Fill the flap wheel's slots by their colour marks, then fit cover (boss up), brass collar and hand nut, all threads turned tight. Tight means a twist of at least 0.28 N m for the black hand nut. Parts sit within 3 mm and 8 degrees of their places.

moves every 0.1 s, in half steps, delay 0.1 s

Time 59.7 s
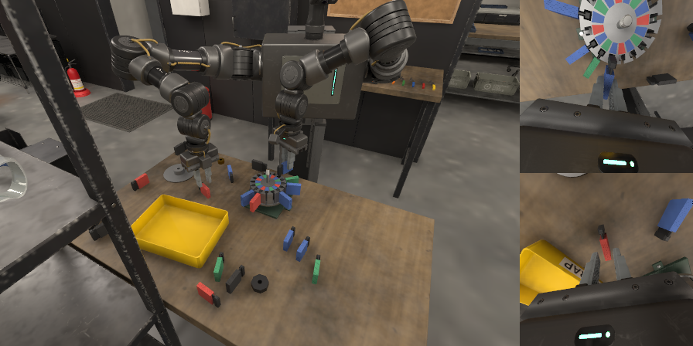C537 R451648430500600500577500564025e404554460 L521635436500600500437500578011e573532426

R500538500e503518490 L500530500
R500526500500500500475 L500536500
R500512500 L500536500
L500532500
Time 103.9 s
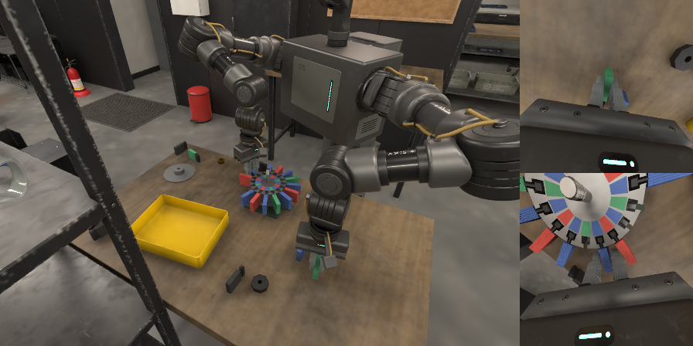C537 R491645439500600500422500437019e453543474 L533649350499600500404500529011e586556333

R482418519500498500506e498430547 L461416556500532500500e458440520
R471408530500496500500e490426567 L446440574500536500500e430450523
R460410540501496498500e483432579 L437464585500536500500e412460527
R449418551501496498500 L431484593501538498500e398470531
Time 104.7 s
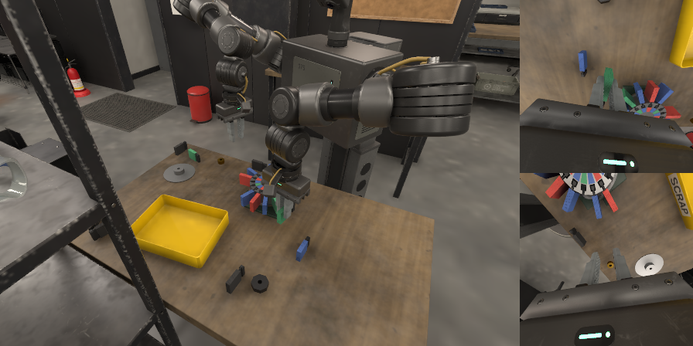C537 R477616453500600499425499434025e447521502 L512630379500600500427500569011e557539344

R420538564502496501500 L431500593500536500500e403488563
R424554560500494500500 L431502593500538500500e405490570
R427560556 L432502591500538500500e412492575
R428564555500496500500 L433506590502536501500
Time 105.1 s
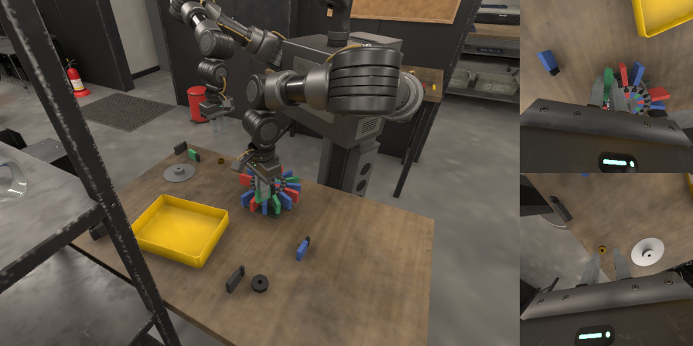C537 R461622466500600500427500431025e438527518 L498630398500600500447500585011e537537357

R426562554502496501500e472548554 L438510584502534501500
R424560550502494501500e476544552 L454516563502526501500
R423556548e479544555 L470518540500518500500
R422550546499496502500e485540554 L486512517
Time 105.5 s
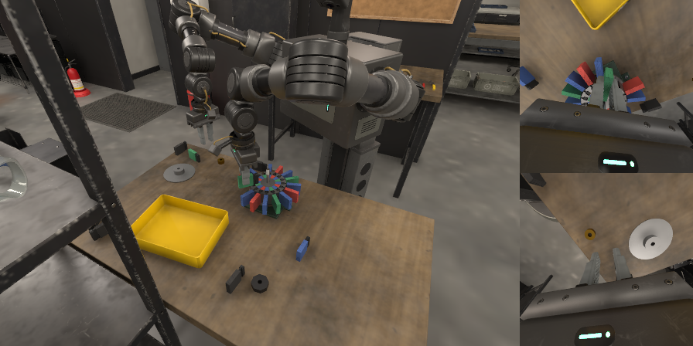C537 R446635477501600500430501429025e432537530 L486632414501600500468500595011e522538371

R428542542499496502500e488536550
R441530532e490536538 L500500500500500503500
R457520522e490536528
R478510511502498501500e493524515
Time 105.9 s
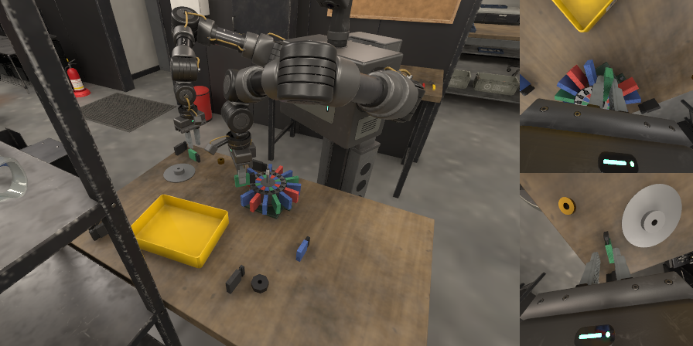C537 R431644486500600500431500427025e429545540 L484634417500600500472500596011e520539373

R492504504
hold
hold
hold
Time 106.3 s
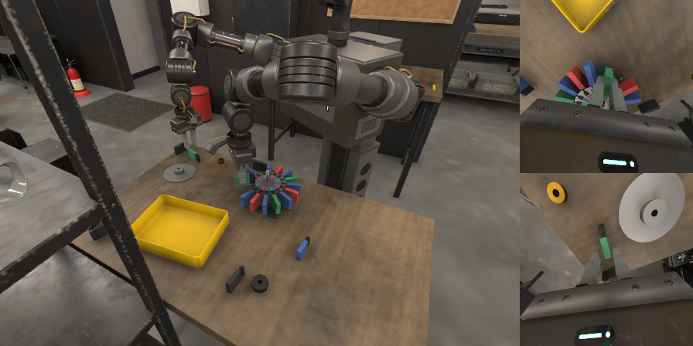C537 R428645487500600500432500427025e428548542 L484634417500600500472500596011e520539373

hold
R500514500 L502504501
R502530501 L502510501
R502544501 L500518500
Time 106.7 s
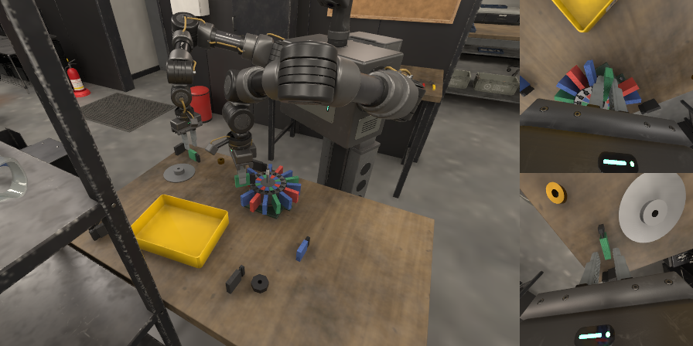C537 R428647487500600500432500427025e428549541 L484634417500600500472500596011e520539373

R500546500 L498524499
R500538500 L500532500
R500526500499500502475 L500538500
R500512500 L500538500
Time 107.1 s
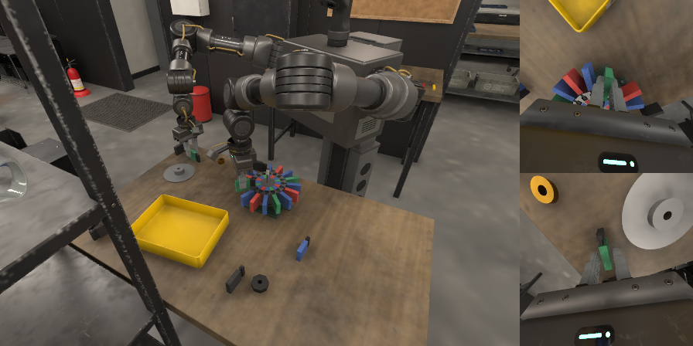C537 R428655487500600500432500427025e426555540 L484640417500600500472500596011e518543373

R500506500 L500530500
L500522500
L500514500500500500510
L500506500501500498508
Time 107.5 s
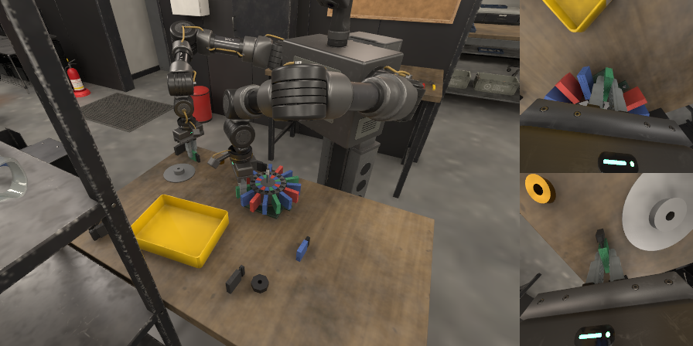C537 R428656487499600500432499427011e426556540 L484646417500600500472500596011e517548373

L500502500
L500500500500500500500
R502498501
R502480501 L500498500
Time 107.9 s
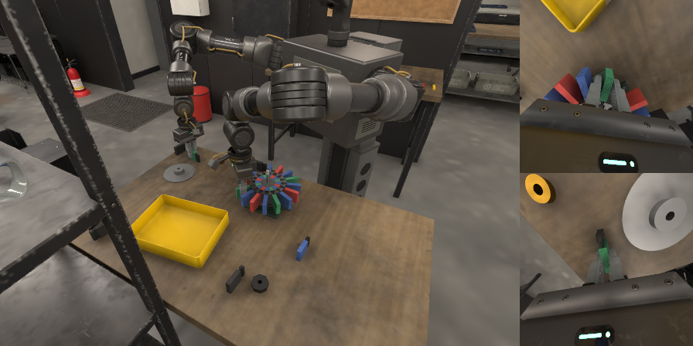C537 R428656487499600500432500427011e426556540 L484646417500600500472500596019e516549373

R501458498 L500494500
R507428495500502500500 L502480501
R516408490501506498500e516438503 L504460498
R536402478501512498500e518432494 L508434491500494500500
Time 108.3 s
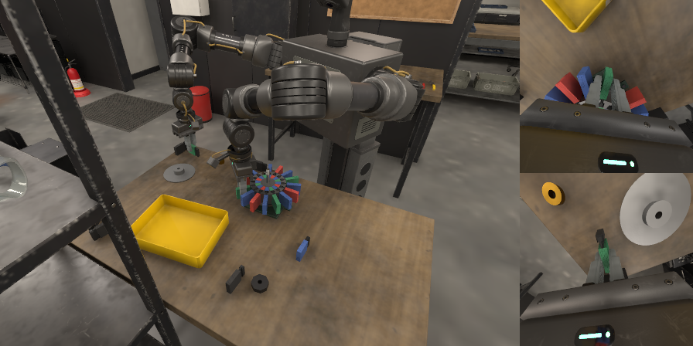C537 R429646487499600500431499427011e427551541 L484644417500600500472500596019e517548373

R559414465500518500500e518440474 L512416482500486500506
R577440452500520500500e514454450 L521408468500480500500
R589466443501520498500e512466430 L529412454500476500500
R597486437501520498500 L540422440500474500500
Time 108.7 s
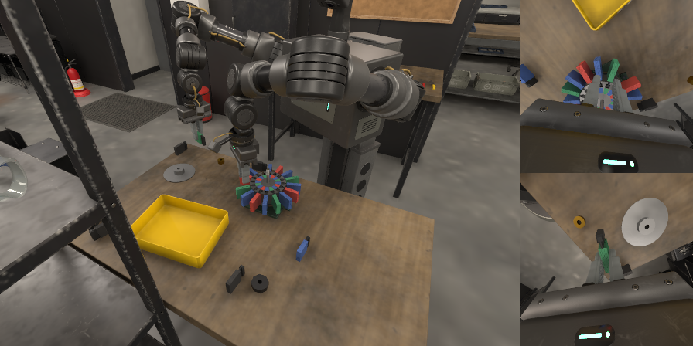C537 R441631480499600500423499436011e431539537 L487627412500600500462500593025e523537370

R600496436500520500500 L549444432501474498500e576462453
R600500436498520499500 L558482428500474500500
R601500438498520499500 L562522429500474500500
R598500438498520499500 L560556435498474499500
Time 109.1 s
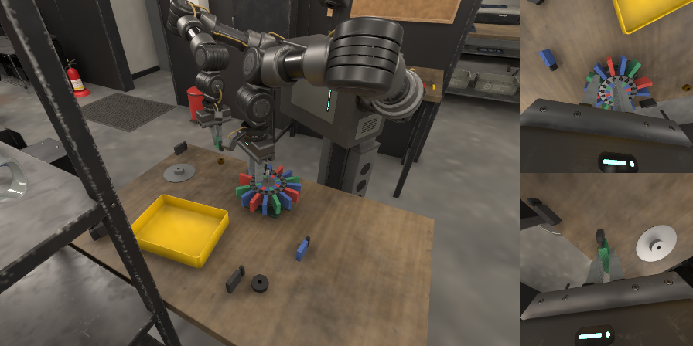C537 R461630467500600500415500447011e434536518 L497619399499600500446499584025e538529360

R600500436500520500500e542488393 L553574443500474497500
R597502437501520498500e552488393 L553580447500474500500
R598502438500520500500e555494396 L554576446500474500500
R596504441498520499500e556504404 L560568441500474500500
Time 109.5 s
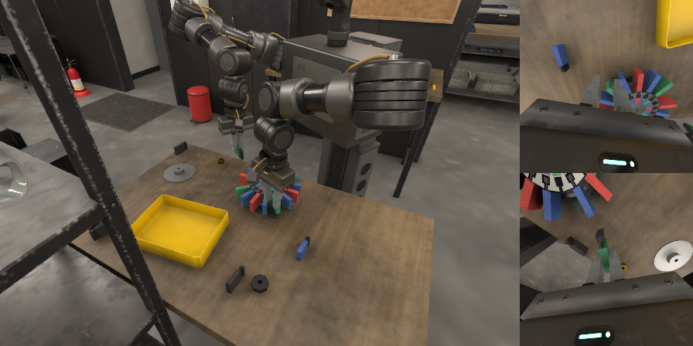C537 R481630454500600501409500460011e442534496 L508633387500600500431500573025e547540349

R589510446498518499500 L563556435500474500500
R568516457498516499500 L563542430500476500500
R544518471500510500500 L558528431498478499500e580522467
R521512486500506500500 L547514445498482499500
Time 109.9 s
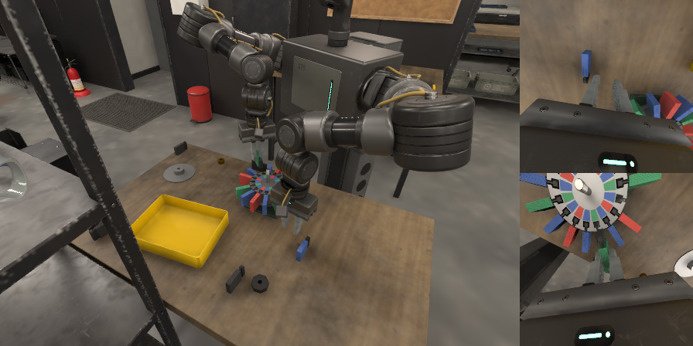C537 R497633444500600500404500471011e453535479 L520644374500600501420499560025e561549339

L530504463500486500500
L515500481
hold
hold
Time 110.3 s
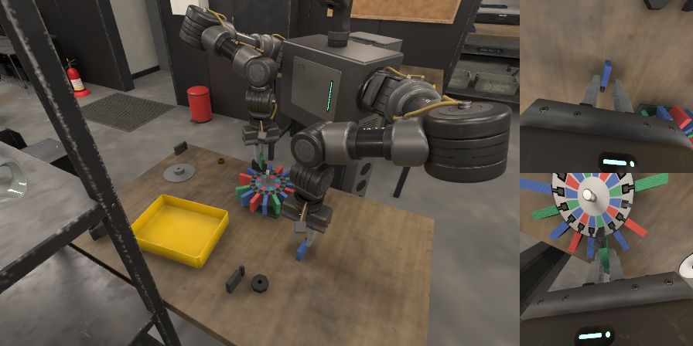C537 R498634443500600500404500472011e455537476 L526645367500600501415499553025e572552336

hold
L500498500
hold
L500496500
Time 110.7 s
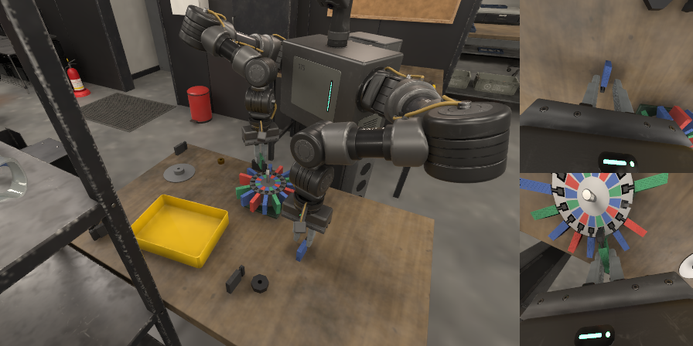C537 R498634443500600500404500472011e455537476 L526645367500600501415500553025e572552336

hold
hold
hold
R500506500 L499516502
R500514500 L499532502
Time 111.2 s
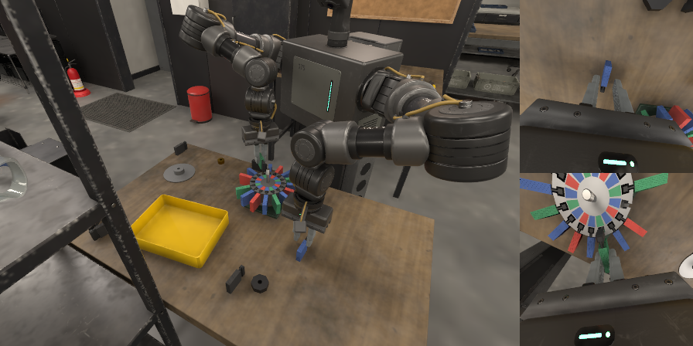C537 R498634443500600500404500472011e455537476 L526645367500600501415500553025e572551336

R500520500 L500544500
R500524500 L501546498
R500530500 L500538500
R499538502 L500526500497500500475
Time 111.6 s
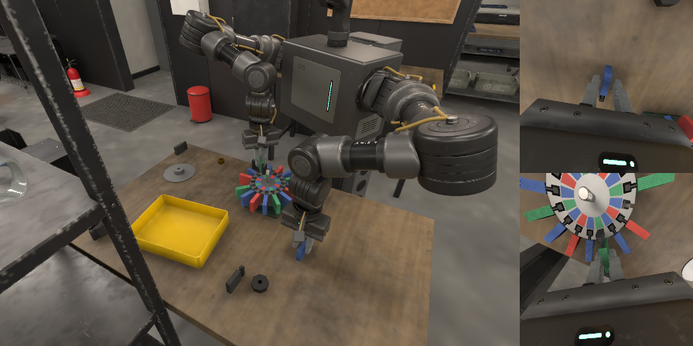C537 R498638443500600500404500472011e454540474 L526653367500600501415500553025e571557335

R499536502 L499512502
R499532502
R500522500 L502502501
R502514501500500500510
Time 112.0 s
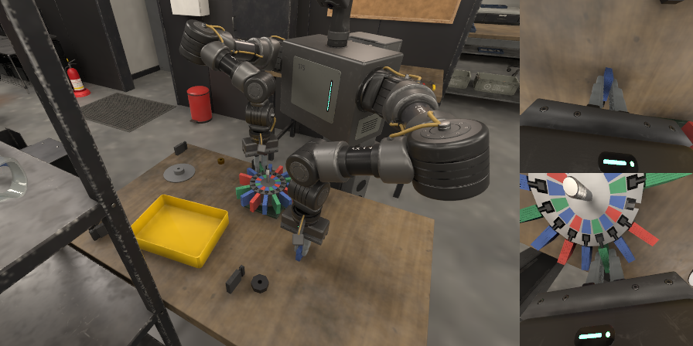C537 R498645443500600500404500472011e454546472 L526656367500600500415500553011e569559335

R500506500500500500508
R500502500
hold
L500498500
L500482500
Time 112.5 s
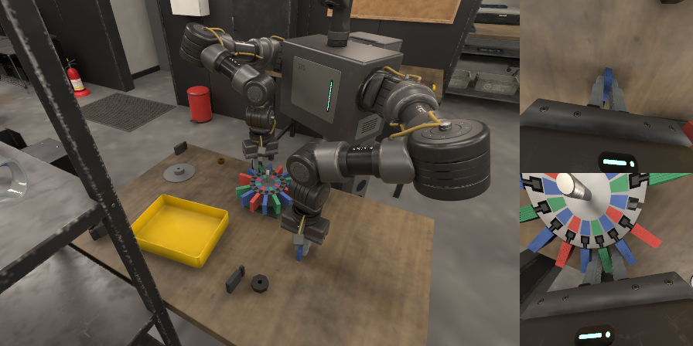C537 R498646443500600500404500472019e453547472 L526656367500600500415500553011e569559335

R500494500 L499458502500502500500
R500478500 L496428505500508500500e513446506
R497460503 L492408514500514500500e507432513
R491434508 L479406532500524500500e485432522
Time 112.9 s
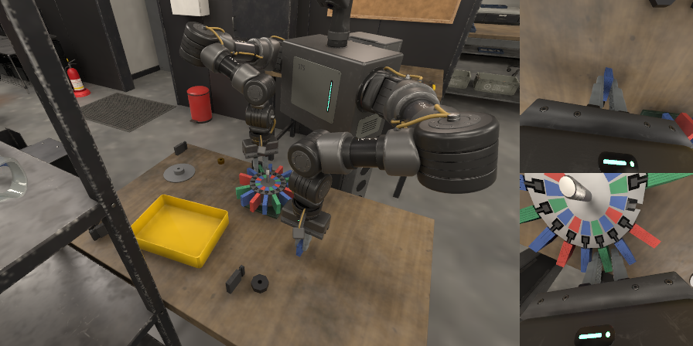C537 R498645443500600500404500472019e453546472 L525648367500600500416500555011e571554336

R480416515500500500535 L466420549501534498500e463440527
R463412524 L454442563501540498500e440450534
R446418536 L444464573500542500500
R431428542 L438480581500542500500
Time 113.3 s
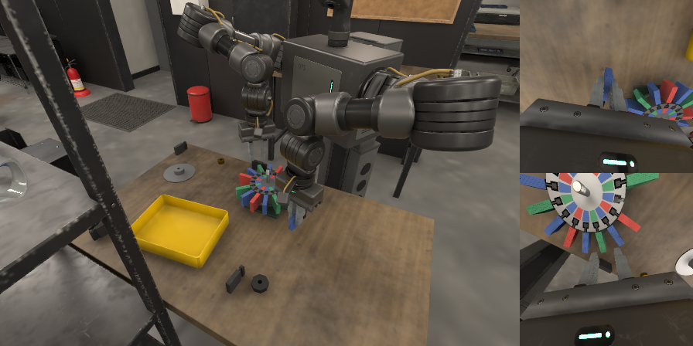C537 R495630445500600500404500472036e452534481 L520632375500600500430500571011e565541341

R422442546500502500500e467458599 L439494582500542500500
R411468544e463480594 L439498582500540500500
R402492536e461502584 L441500583500540500500
R399518527e459524564 L439500582502540501500
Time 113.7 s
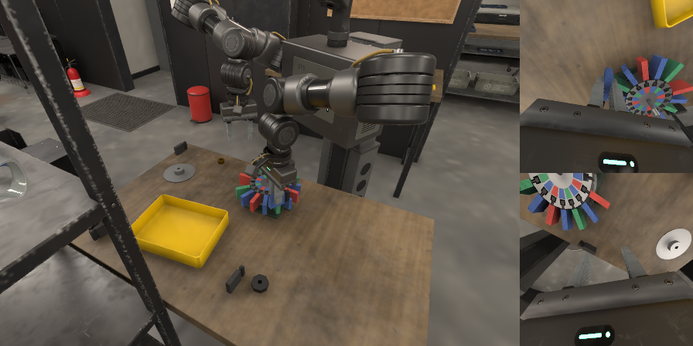C537 R479618454500600500404500473054e445526500 L507630392500600500454500589011e546538350

R400538520e463536550 L439502582502542501500
R405552513e466544537 L438502581500542500500
R406560509e467550528 L439502582500542500500
R407560507e472550522 L441504581500540500500
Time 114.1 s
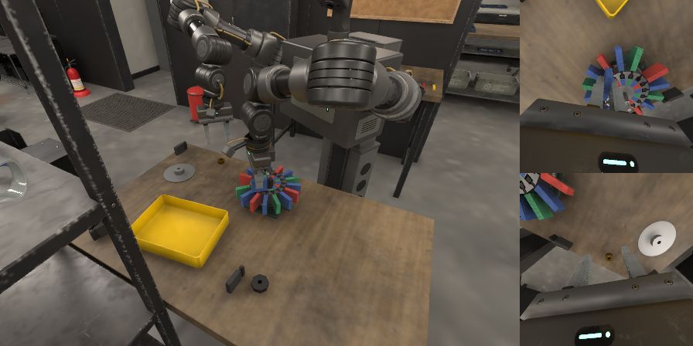C537 R459624459500600500404500473054e437532511 L495630408500600500481500598011e530537364

R407560507e475546521 L448510574502536501500
R407558507499502502500 L461516556502528501500
R404552508 L474518536502520501500
R407544507 L486514517500512500500
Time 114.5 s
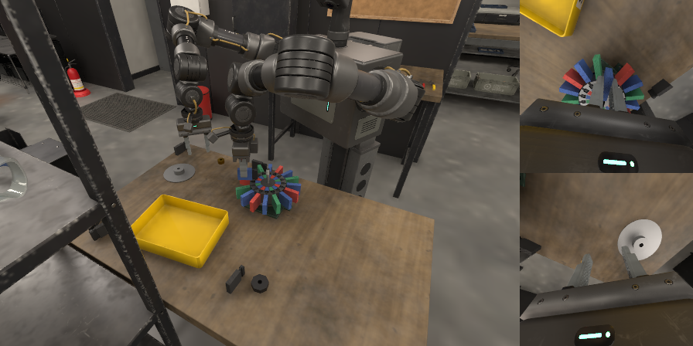C537 R440636460500600500404500473054e432542516 L485632423500600500506500600011e518538377

R413536507
R431526506
R452516505
R475506503
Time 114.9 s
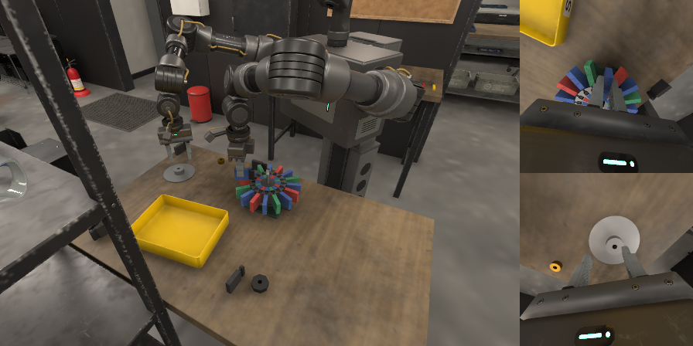C537 R423644462500600500404500474054e429549518 L483634425500600500511500599011e516539379

hold
hold
hold
hold
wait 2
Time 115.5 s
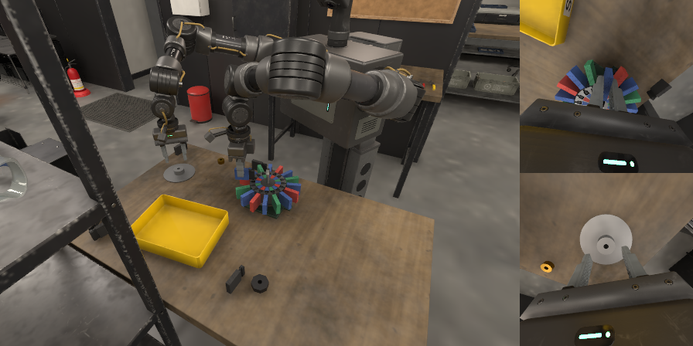C537 R420645463500600500404500474054e429549518 L483634425500600500511500599011e516539379

L501500498
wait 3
R502520501 L502506501
R500538503 L502512501
R500554503 L500518500
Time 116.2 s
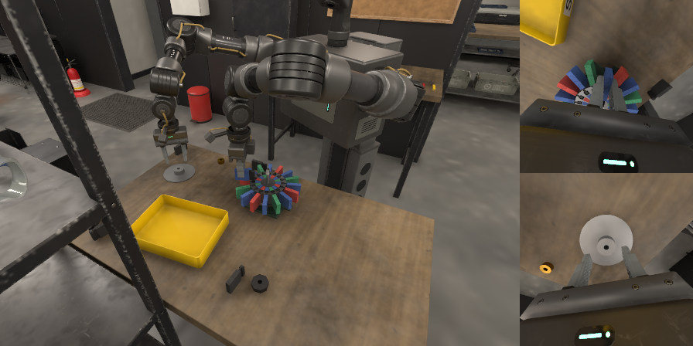C537 R420647463500600500404500474054e429550518 L483634425500600500511500599011e516539379

R499554502 L500522500
R500544500 L500530500
R500530500500500500460 L500536500
R501516498500500500460 L500538500
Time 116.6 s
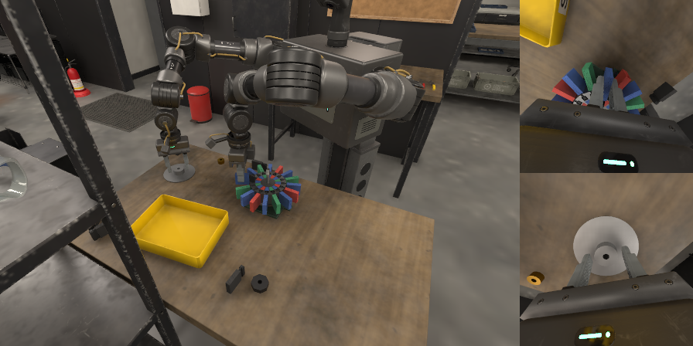C537 R420657463500600500404500474054e428557516 L483640425500600500511500599011e514543379

R500506500500500500460 L500532500
R500500500500500500461 L500522500
R500502500 L500514500499500502510
L500506500500500500508
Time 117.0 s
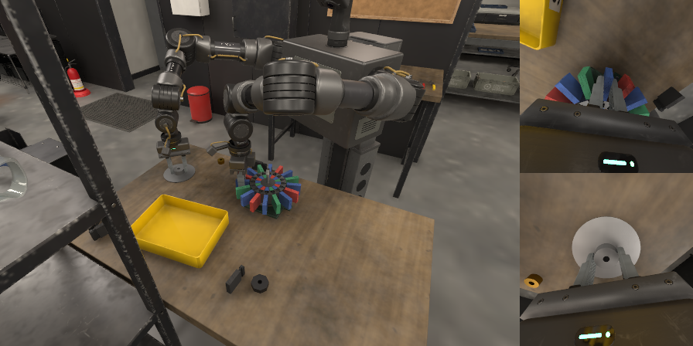C537 R420658463500600500404500474039e428558516 L483645425500600500511500599011e513548379

hold
L500500500
hold
hold
R500498500 L500496500
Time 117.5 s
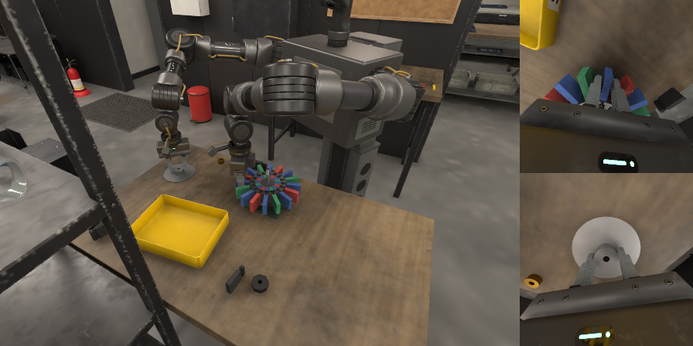C537 R420658463500600500404500474039e428558516 L483646425500600500511500599019e512549379

R500482500 L500480500
R500460500 L500458497500498500500e513464500
R504428498e509448508 L503432490499488502500e523446493
R510406498e514434508 L508414478499478502536e537438483
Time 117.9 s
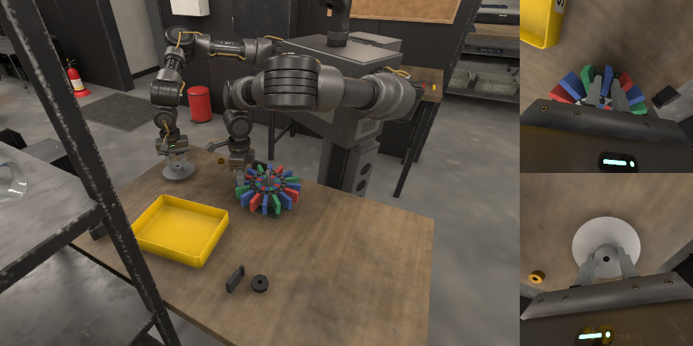C537 R420654463500600500404500474039e428556517 L483641425500600500510500600019e513545379

R516392493e517428508 L510414452500470500500e550442463
R528394487e520432503 L515428427500466500500e560454451
R544402477500498500500 L518454407500462500500e564474439
R561414469 L520474395500460500500e565488434
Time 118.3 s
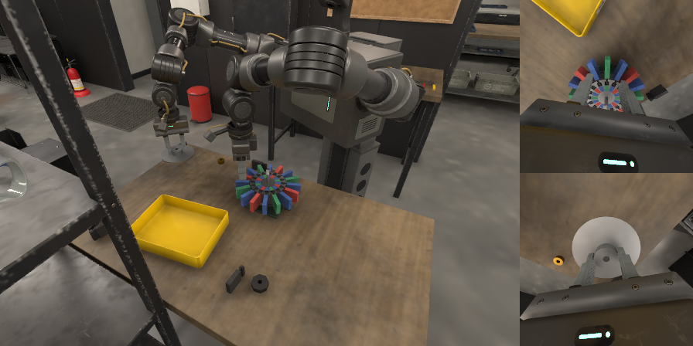C537 R424633461500600500404500474039e431543518 L485625414500600500489500599054e523534373

R580438461 L521488391501462498500
R593462457 L520494388500462500500
R599484454501498498500 L521500391500462500500
R600494452 L522502389500460500500e561498456
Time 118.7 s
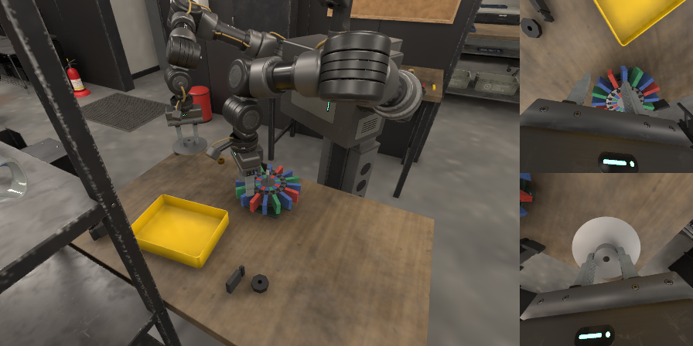C537 R440622453499600500404499473039e436534513 L489623392500600500463500593055e536534360

R603500452 L522502389498460499500e558488467
R603500452 L521502391498462499500e552496470
R604500453500498500500 L519512393499462502500e546514468
R603498452 L520524395499462502500
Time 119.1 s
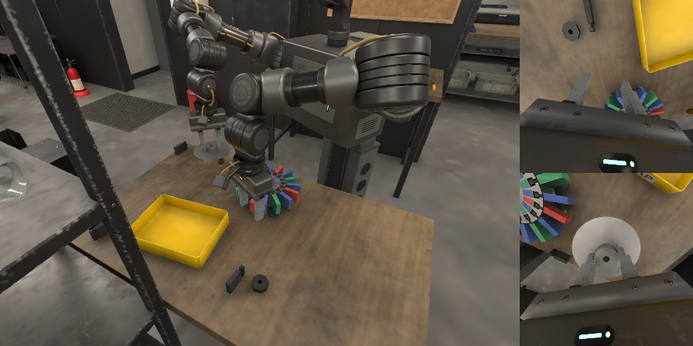C537 R460622443500600500404500472039e441533500 L493623370500600500439500579055e547533352

R601498450 L518544401500462500500
R600500452 L517558411500462500500
R599500454498498499500 L513572429498464499500
R602498453e560496428 L511576445497466500500
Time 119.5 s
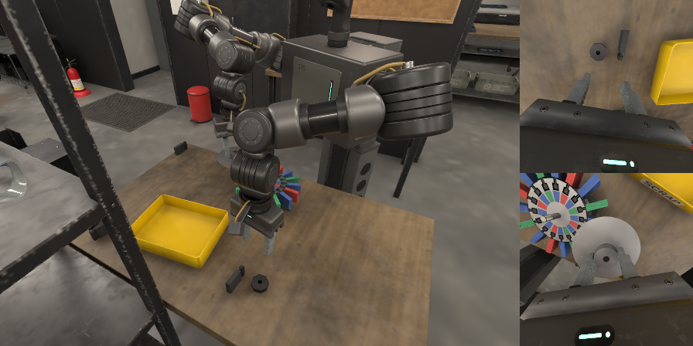C537 R481622434500600500404500471039e450532485 L497633351500600501420499560055e554541345

R597498455e564494433 L506564464499474502500
R589498459 L505548478499474502500
R571498469 L502526491500450500500
R549498478500498500500 L500508500500420500500
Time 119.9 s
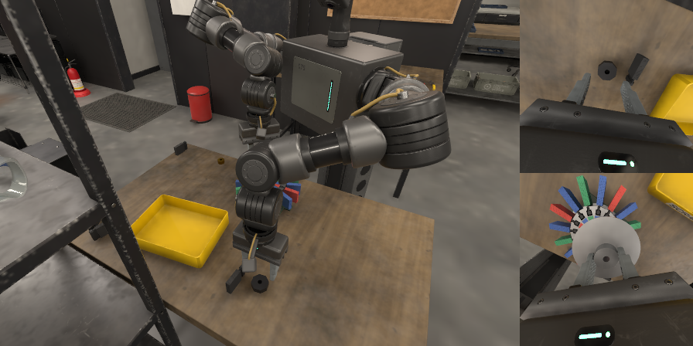C537 R500622425500600500404500471039e462532472 L498645344500600500409500541055e554550342

R523500490 L497498503500396500500e500512497
L499498502498386499500
R502498501 L500498500498382499500
L500500500500386500500
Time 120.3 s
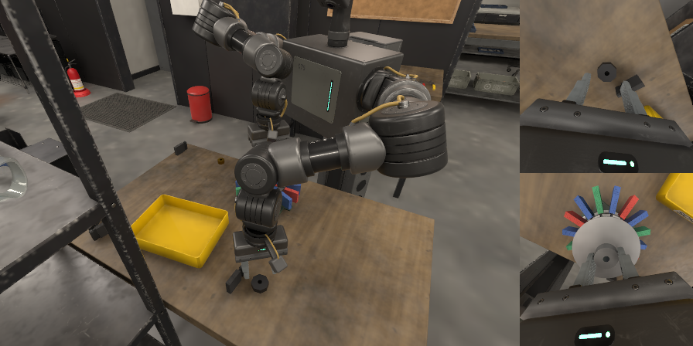C537 R504622423500600500405500470039e467532467 L498645344500600500404500471055e555553341

L500500500500412500500e503510497
L502500501500444500500e499496502
L500500503500472500500
hold
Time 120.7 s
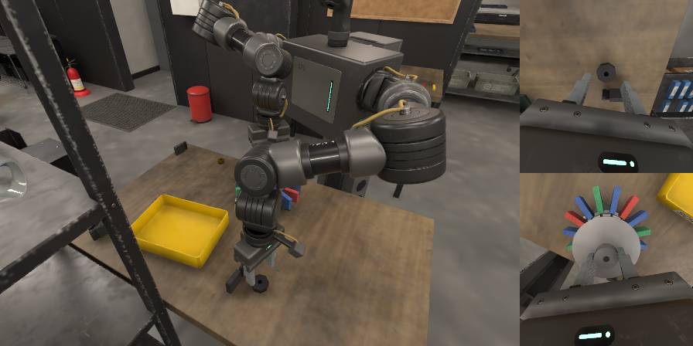C537 R505622422500600500405500470039e467532467 L498645344500600500433500426055e555555340

hold
hold
R500508500
R499516502 L500498500
R497520503
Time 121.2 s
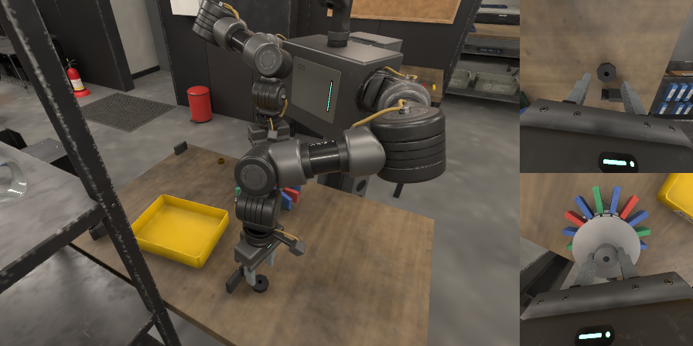C537 R504622422500600500405500470039e467532467 L498645344500600500434500424055e555555340

R499518502500502500500
R500522500500516500500
R502524501500532500500
R502522501500540500500
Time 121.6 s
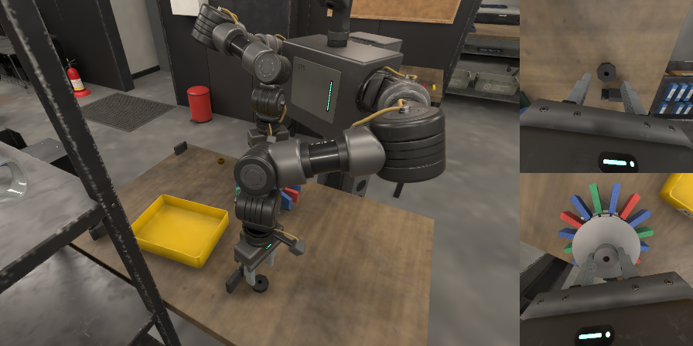C537 R504627423500600500404500473039e466536466 L498645344500600500434500425055e555555340

R500516500500540500500
R500512500500540500500
R500508500500542500500
R502508501499542502500
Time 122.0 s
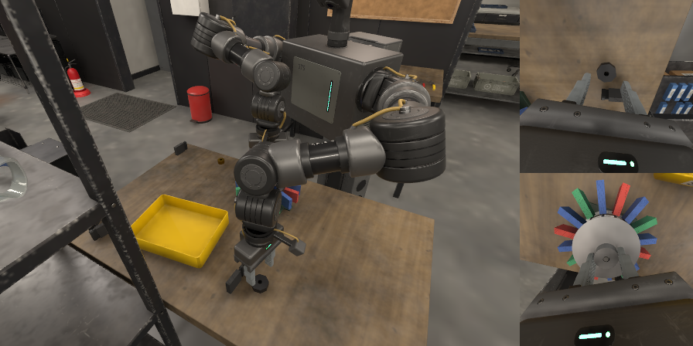C537 R504631423500600500400500501039e465540465 L498645344500600500434500425055e555555340

R502510501499542502500
R500516500500540500500e501508496
R500522500500538500500e505498497
R499524502500532500500e507500495
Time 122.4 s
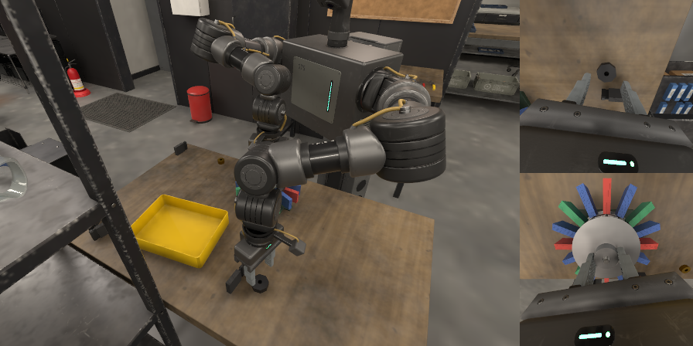C537 R504633423500600500405500530039e464543464 L498645344500600500434500425055e555555340

R500522503500522500500e501508496
R500516500
R500512500500504500510
R500506500
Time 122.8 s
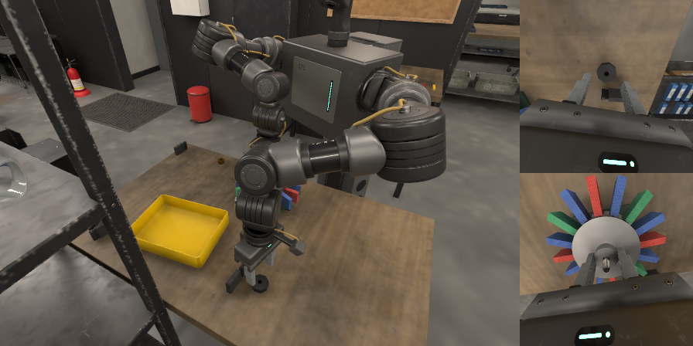C537 R504638423500600500411500546039e465544463 L498645344500600500434500425055e555555340

hold
hold
hold
hold
R500494500
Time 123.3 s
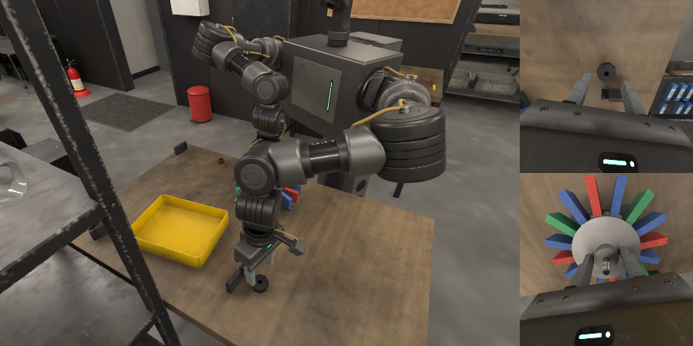C537 R504639423500600500411500546049e465545462 L498645344500600500434500425055e555555340

R500476500
R499456502
R497428507
R492406514500500500493
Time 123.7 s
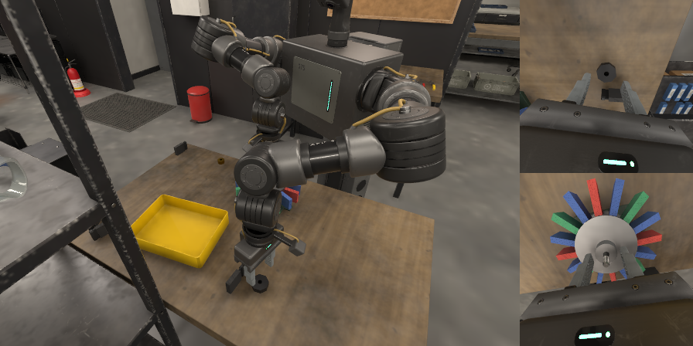C537 R504633423500600500411500546049e465542464 L498645344500600500434500425055e555555340

R479396527e493414556
R466402542e488408572
R450422562e470426586
R437446578e450454591
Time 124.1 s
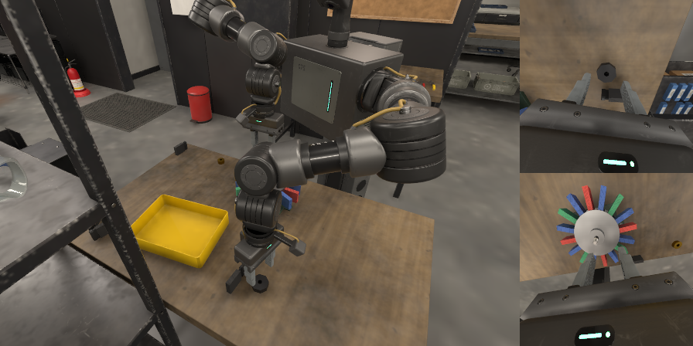C537 R499613429499600500411500546042e464526474 L498645344500600500434500425055e555555340

R428472586e439478595
R425490591e437492598
R427500591e440502598
R427506591e444506599
